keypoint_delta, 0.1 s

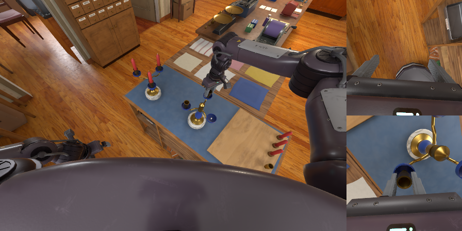R 206 563 459, 0 100 -1, -88 -1 -48, 30. L -377 616 143, -16 95 26, 86 1 51, 110. Base. Camera 1537, 0 88 48, 100 0 0

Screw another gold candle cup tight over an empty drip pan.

R499500499499499480502500526 L500500500 B500500500
